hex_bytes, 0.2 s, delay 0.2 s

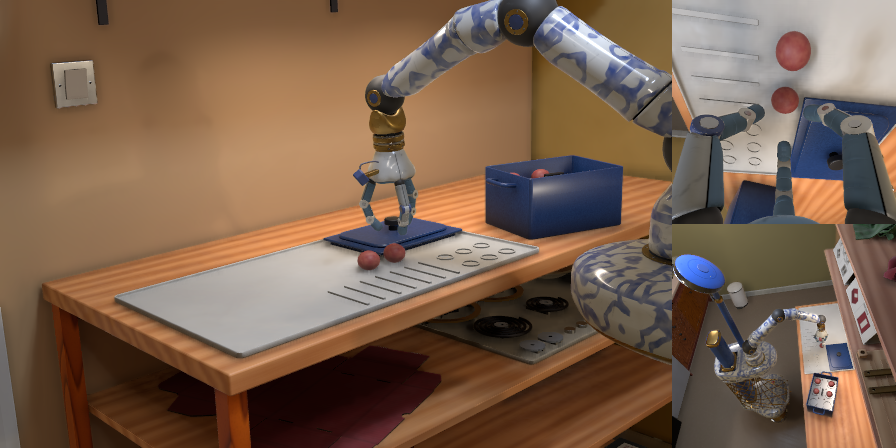R 98 423 1661, 6 100 5, -31 -3 95, 52, tips 0 -34 147, 29 17 147, -30 17 146. Base. Camera 505, -1 25 97, 100 4 0

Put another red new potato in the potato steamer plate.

800800800800800800A22800800800800800800800800800800800800
